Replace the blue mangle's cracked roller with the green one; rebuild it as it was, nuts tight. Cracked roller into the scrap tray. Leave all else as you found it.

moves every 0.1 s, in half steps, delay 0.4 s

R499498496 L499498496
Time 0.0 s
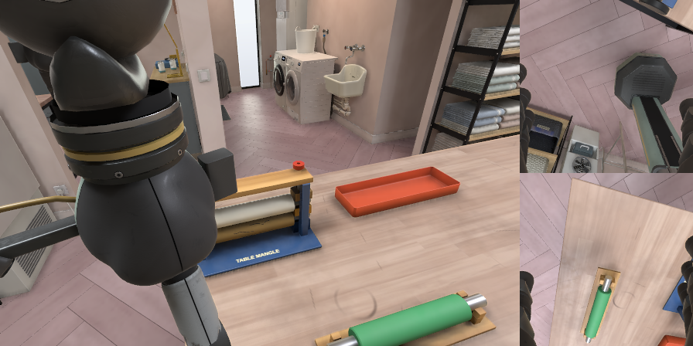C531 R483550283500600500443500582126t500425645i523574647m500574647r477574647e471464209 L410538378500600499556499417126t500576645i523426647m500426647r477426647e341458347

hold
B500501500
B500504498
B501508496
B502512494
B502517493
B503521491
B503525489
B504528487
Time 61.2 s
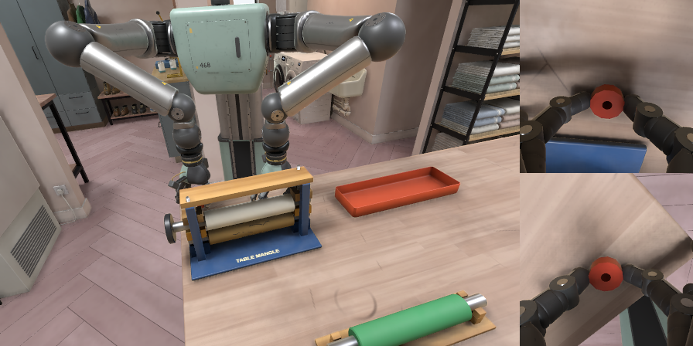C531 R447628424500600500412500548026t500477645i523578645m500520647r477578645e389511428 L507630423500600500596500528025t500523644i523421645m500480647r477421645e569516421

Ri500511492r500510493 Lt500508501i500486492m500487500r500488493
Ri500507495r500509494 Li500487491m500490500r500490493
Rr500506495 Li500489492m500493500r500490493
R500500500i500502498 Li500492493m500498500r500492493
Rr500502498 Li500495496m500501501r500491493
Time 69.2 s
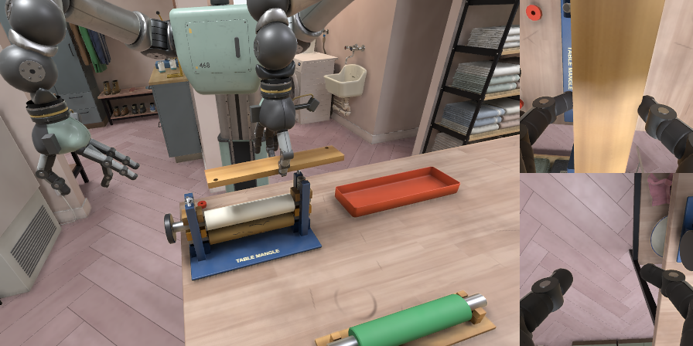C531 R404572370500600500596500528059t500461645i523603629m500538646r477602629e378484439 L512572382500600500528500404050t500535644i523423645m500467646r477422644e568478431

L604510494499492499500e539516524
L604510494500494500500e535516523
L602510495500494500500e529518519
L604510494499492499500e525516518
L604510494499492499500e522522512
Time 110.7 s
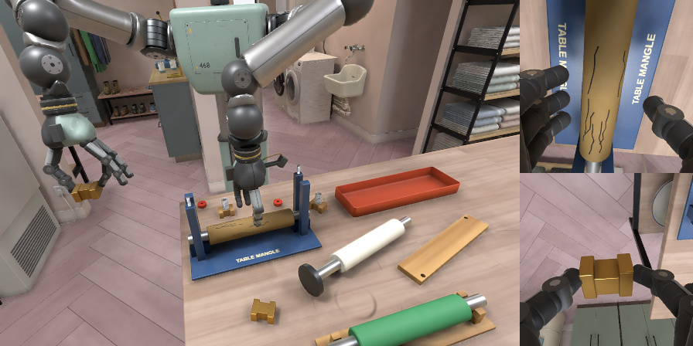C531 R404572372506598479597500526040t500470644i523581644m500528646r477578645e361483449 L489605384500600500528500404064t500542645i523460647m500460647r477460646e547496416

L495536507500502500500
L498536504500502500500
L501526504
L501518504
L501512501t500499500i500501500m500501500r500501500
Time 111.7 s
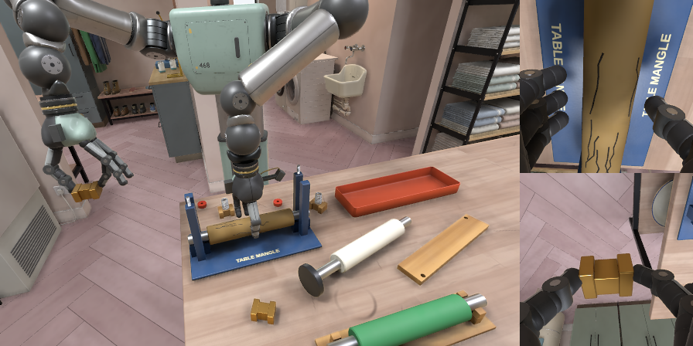C531 R404572372506598479597500526040t500470644i523581644m500528646r477578645e361483449 L487616385500600500525500403067t500543645i523458647m500458647r477458647e544502414

Lt500494499i500503499m500503499r500503499
Lt500484495i500507498m500507498r500508498
Lt500473490i500513496m500513496r500513496
Lt500469488i500516496m500516496r500516496
L501490504t500469487i500517495m500518495r500518495
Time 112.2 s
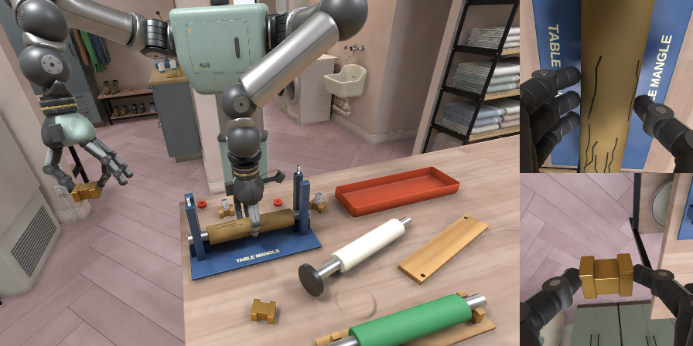C531 R404572372506597479597500526040t500470644i523581644m500528646r477578645e361483449 L487617385500600500525500403043t500532645i523471647m500471647r477471647e544503414

L500482506t500469488
L500464503
L500444503i500517496
Rt500529489i500499500m500456478 L498428504e503462509
L498426504e501460510
L498432504e501464510
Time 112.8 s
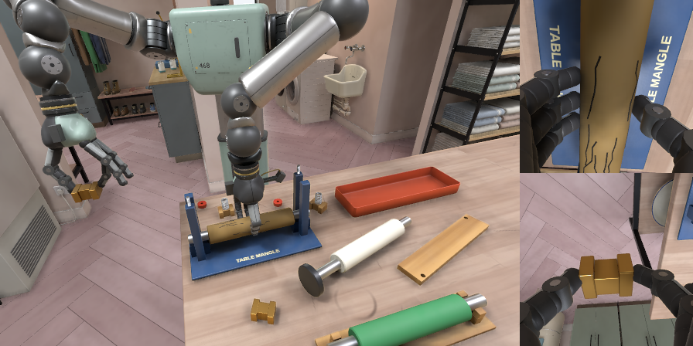C531 R404572372506598479597500526040t500470644i523581644m500528646r477578645e361483449 L488615385500600500525500403041t500530644i523472646m500472646r477472646e545501414

Ri500497501 L500432503e502464511
L500432503e502466511
L501432504e500468511
L500434506e500468511
L498432504e498468513
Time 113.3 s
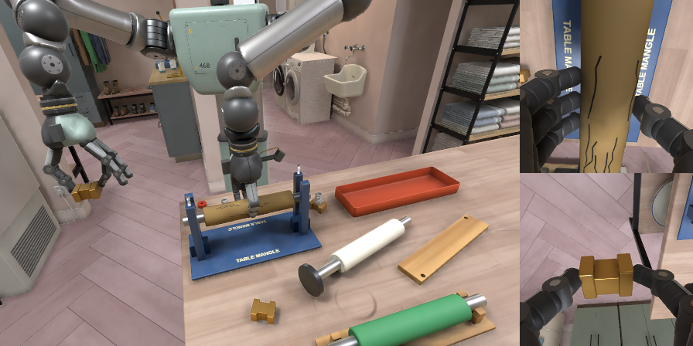C531 R404572372506598479597500526040t500470644i523580644m500528646r477578645e361483449 L488599385500600500525500403040t500530644i523472646m500472646r477472646e547491417

L500434503e498468513
L503436503e498470513
L507444502e501476513
L517456498e507484510
L539472489e519492509
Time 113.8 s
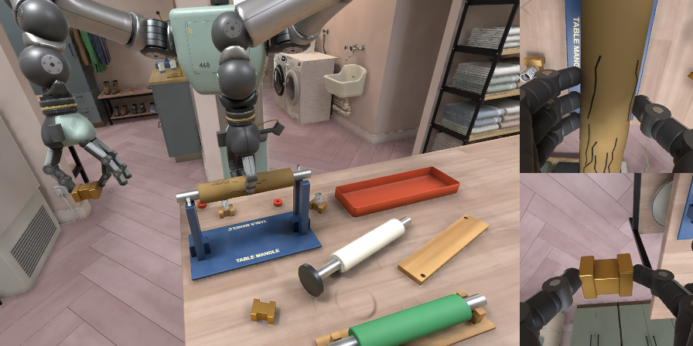C531 R404572372506598479597500526040t500470644i523578645m500528646r477578645e361483449 L487582385500600500525500403040t500530644i523472647m500472646r477472646e549482421

L564488481e532498511
L589504478e546506514
L600514478e555514515
L607522483e556518516
L607526486e555520518
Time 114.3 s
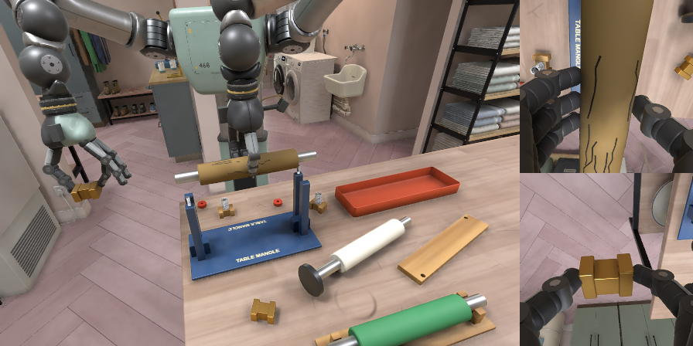C531 R403572372506597479597500526040t500470644i523578645m500528646r477578645e361483449 L493571382501600500525500403040t500530644i523472647m500472646r477472646e554478425

L605526493e554522520
L606528500500500500500e554522523
L603528508e556528525
L604530515e561540528
L604532524e561540533
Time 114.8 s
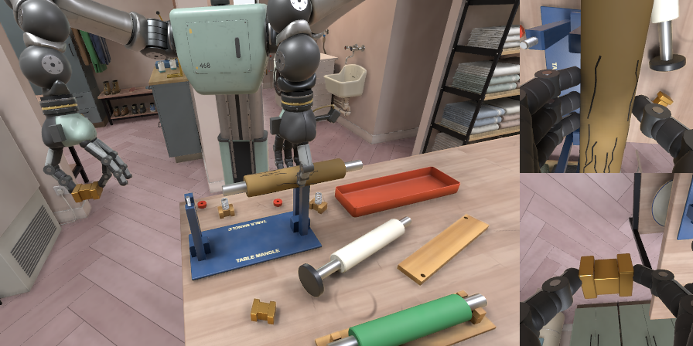C531 R404572372506598479597500526040t500470644i523578645m500528646r477578645e361483449 L521578376500600500525500403040t500530644i523472647m500472646r477472646e571483431

L599530531e555532539
L596530539e558540545
L592530546
L589530554
L585530563
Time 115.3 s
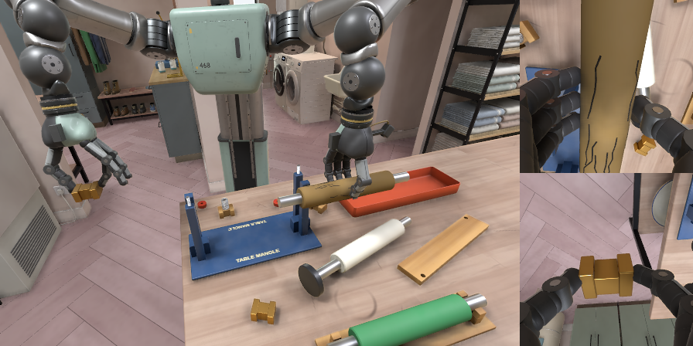C531 R404572372506598479597500526040t500470644i523578645m500528646r477578645e361483449 L550588379500600500525500403040t500530644i523472647m500472646r477472646e589492441

L578530569500498500500
L572528572e545556572
L569528580500500500500e544562585
L568526585e535556588
L561524586
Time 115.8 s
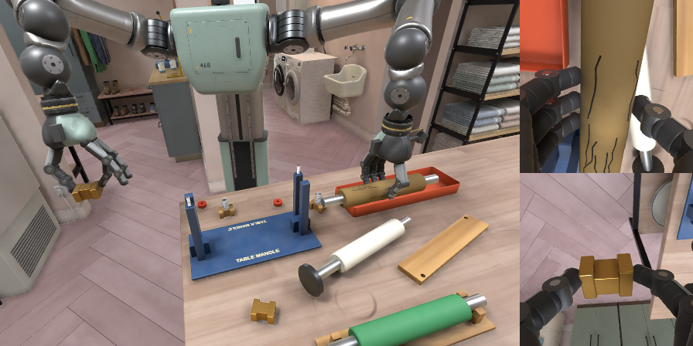C531 R404572372506598479597500526040t500470644i523578645m500528646r477578645e361483449 L576598392500600500525500403040t500530644i523472647m500472646r477472646e605504459

Re503500497 L556524590e518544590
L549520585e514526583
L541514577e506512568
L526506552e503504547
L514502533e502494526
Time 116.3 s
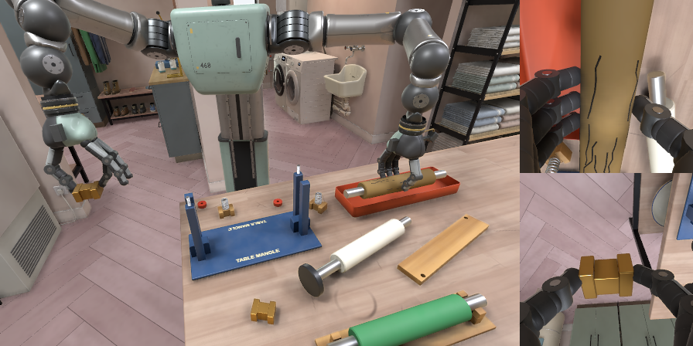C531 R404572372506598479597500526040t500470644i523578645m500528646r477578645e361484449 L596607413500600500526500403040t500530644i523472647m500472646r477472646e614521486

L505498517
hold
L499492501
hold
hold
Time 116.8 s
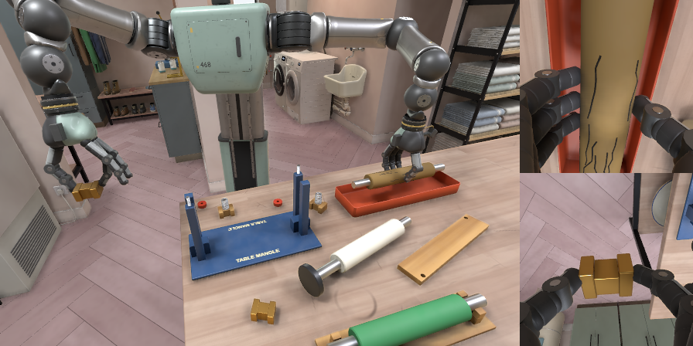C531 R404572372506598479597500526040t500470644i523578645m500528646r477578645e361484449 L604612429500600500526500403040t500530644i523472647m500472646r477472646e615522499

hold
hold
L494494503
hold
hold
hold
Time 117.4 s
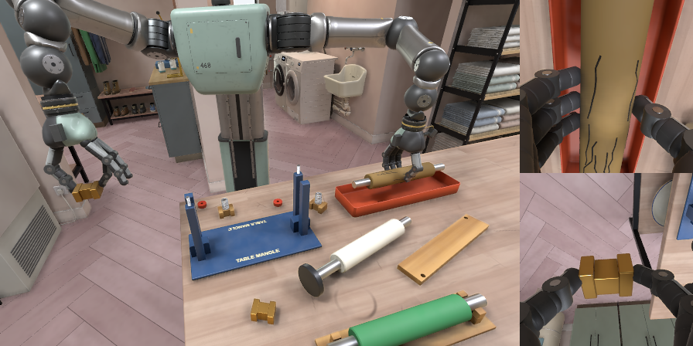C531 R404572372506598479597500526040t500470644i523578645m500528646r477578645e361484449 L605612429500600500526500403040t500530644i523472647m500472646r477472646e615522499

L497500503
L499510501
L500526500
L501536499
L500534500
L499526501
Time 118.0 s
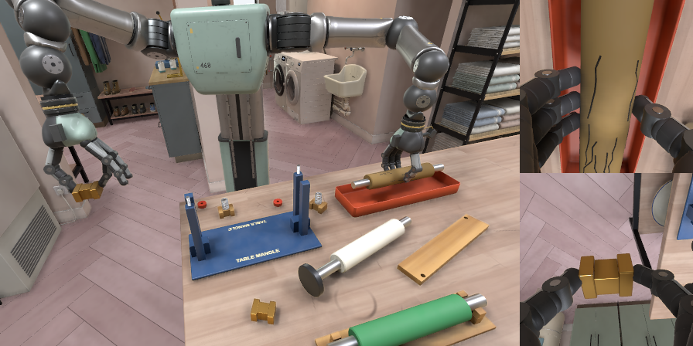C531 R404572372506598479597500526040t500470644i523578645m500528646r477578645e361484449 L604613429500600500526500403040t500530644i523472647m500472646r477472646e615522498

L498512504
L498512504t500476492i500513496m500513497r500513497
L497506503t500492498i500505499m500504499r500505499
L498504504t500501500i500500501m500499500r500499500
Li500499500
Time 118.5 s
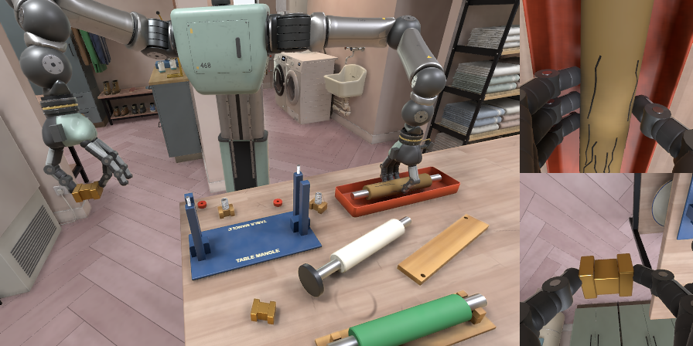C531 R404572372506598479597500526040t500470644i523578645m500528646r477578645e361484449 L605623428500600500526500403040t500530644i523472647m500472646r477472646e615521495

Lt500501500m500499500r500499500
Li500499500m500499500r500499500
Lt500502500i500497500m500497500r500497500
Lt500507500i500492500m500493500r500493500
Li500493500m500494500r500494500
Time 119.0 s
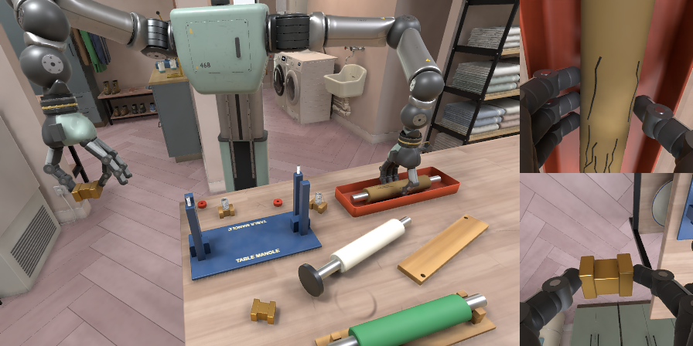C531 R404572372506597479597500526040t500470644i523578645m500528646r477578645e361484449 L604625428500600500526500403044t500532644i523470647m500470646r477470646e615521494

Lt500505500i500496500r500496500
L499496501m500499500r500499500
L497486503
L497472503t500502500i500498500m500498500r500498500
L497454503t500505500i500495500m500495500r500495500
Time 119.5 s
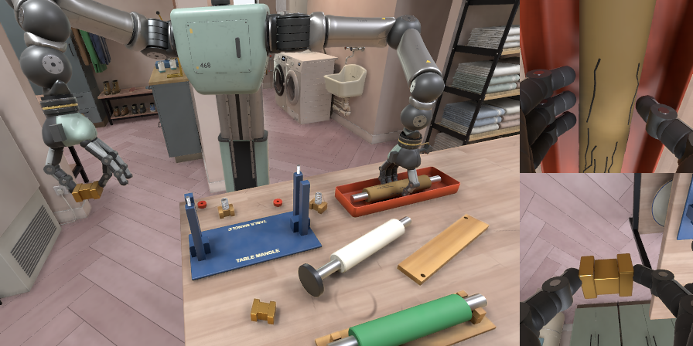C531 R404572372506598479597500526040t500470644i523578645m500528646r477578645e361484449 L604625428500600500526500403056t500537644i523464647m500464646r477464646e615521494

L497440500i500495500m500495500r500495500
L493442493i500496500r500496500
L488452481497500500500m500498500
L479462457496500498500
L467470435493500498500
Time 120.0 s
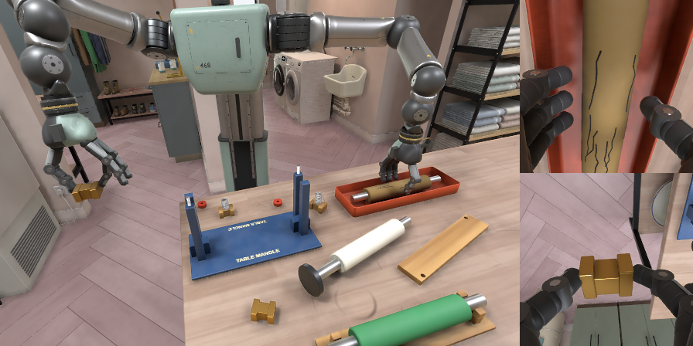C531 R404572372506598479597500526040t500470644i523578645m500528646r477578645e361484449 L604618428500600500526500403062t500541644i523461647m500461646r477461646e615521497

L459480418489500497500
L455486411485500495500
L451488406483500494500
L452490408485500495500
L452492408483500497500
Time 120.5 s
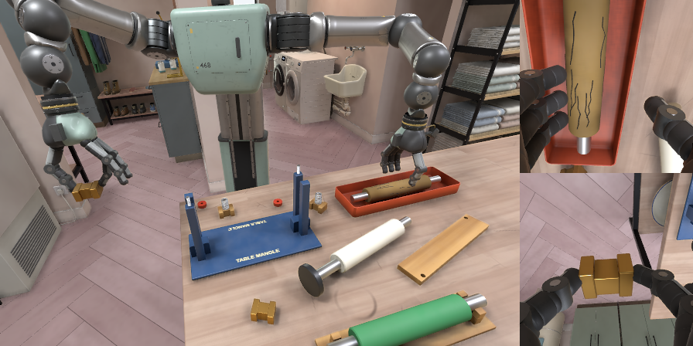C531 R404572372506598479597500526040t500470644i523578645m500528646r477578645e361484449 L599607416501600495526495403067t500543644i523458647m500458646r477458646e615519487

L454490406482500495500e477492426
L454490406482500495500e470490424
L454490406482502495500e466490425
L452490408482502495500
L452488408482500495500
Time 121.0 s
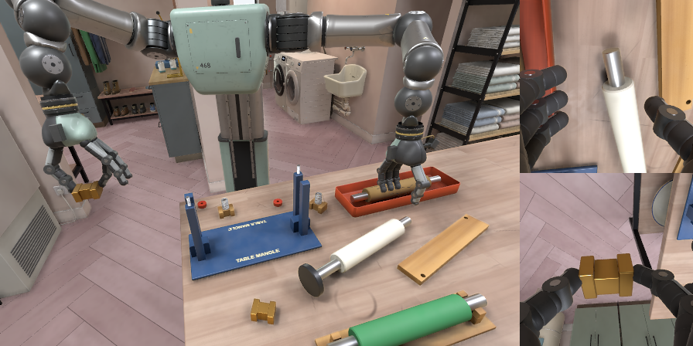C531 R404572372506598479597500526040t500470644i523578645m500528646r477578645e361483449 L586606389505598481525480405067t500543644i523458647m500458646r477458646e610517468

L454490409483500494500
L453490405482500495500
L453490405482500495500
L455490408485500495500e440500433
L458490416486500497500e443500438
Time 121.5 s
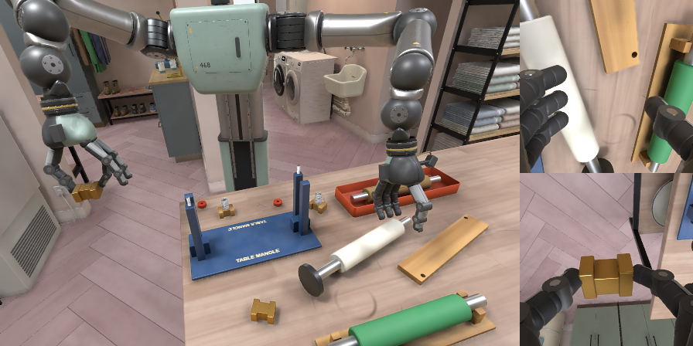C531 R404572372506598479597500526040t500470644i523578645m500528646r477578645e361483449 L573604362509593465524464410067t500543644i523458647m500458646r477458646e600516449

L462492426489500497500e443506447
L475504450e454508456
L484514468497502500500
L493518487
L497518500
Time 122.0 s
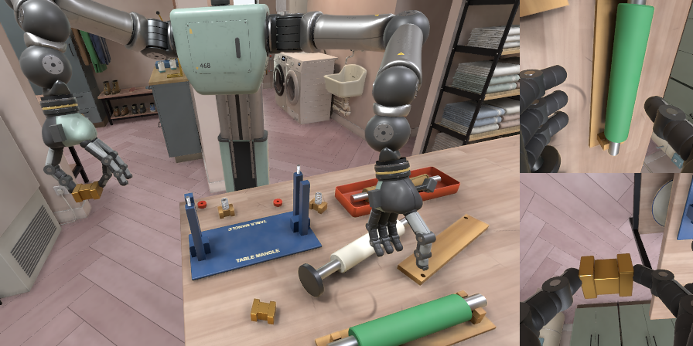C531 R404572372506598479597500526040t500470644i523578645m500528646r477578645e361483449 L560602337512588453522452415067t500543644i523458647m500458646r477458646e586516433

L501510504
L500502506499500499500
hold
hold
hold
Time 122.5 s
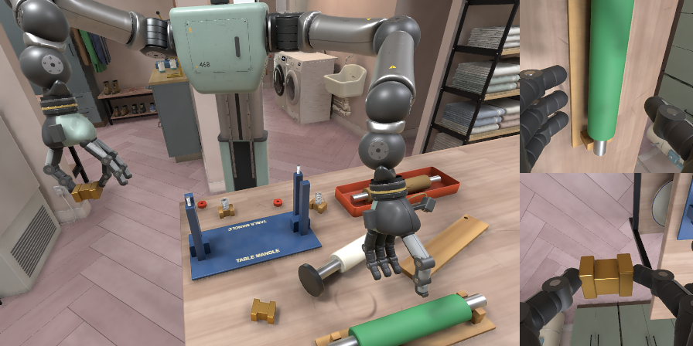C531 R404572372506598479597500526040t500470644i523578645m500528646r477578645e361483449 L557607330512587452522450416067t500543644i523458647m500458646r477458646e581519429

hold
L501498501
hold
hold
L498496504
hold
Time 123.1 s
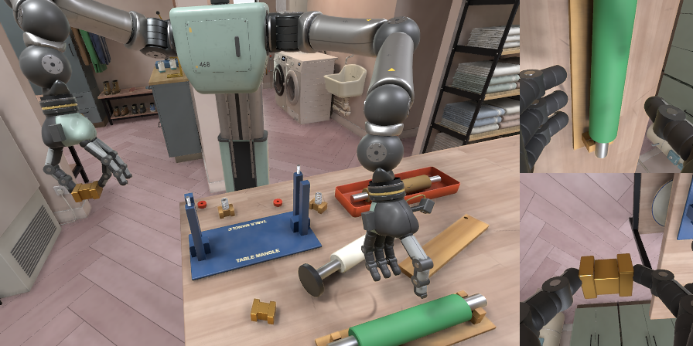C531 R404572372506598479597500526040t500470644i523578645m500528646r477578645e361483449 L557607330512587451521450416067t500543644i523458647m500458646r477458646e581519429

hold
L501504499
L505514493
L505530485
L508542476
L507546475
L506542478
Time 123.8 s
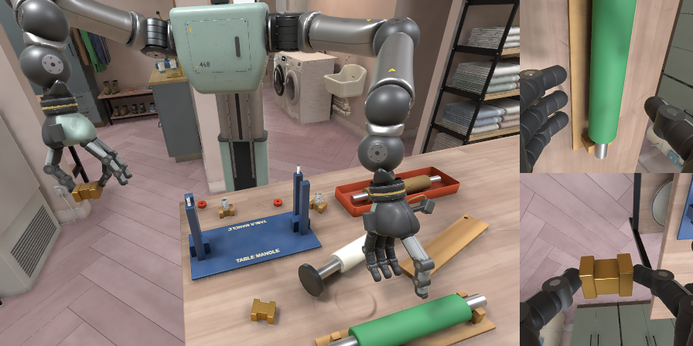C531 R404572372506598479597500526040t500470644i523578645m500528646r477578645e361483449 L558608329512587452521450416067t500543644i523458647m500458646r477458646e580520429

L505530485
L503518492
L502510496
L500506497t500498500i500502500m500502500r500502500
L499504499t500494500i500505500m500505500r500505500
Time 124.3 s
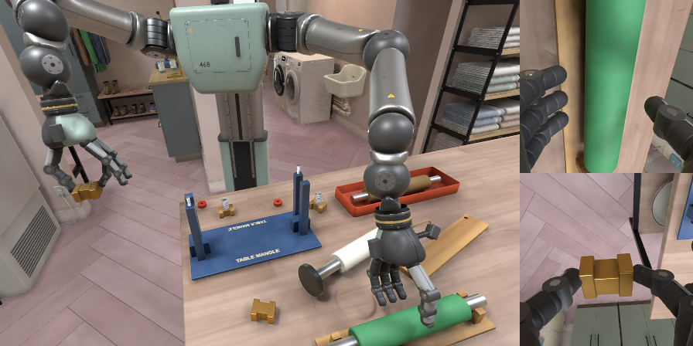C531 R404572372506598479597500526040t500470644i523578645m500528646r477578645e361483449 L560620323512587452522450416067t500543644i523458647m500458646r477458646e573526424

L500504500t500491500i500509500m500509500r500509500
Lt500489500i500511500m500511500r500511500
Lt500488500i500511500m500512500r500512500
Lt500495500i500503500m500503500r500503500
Lt500492498i500504499m500503499r500503499
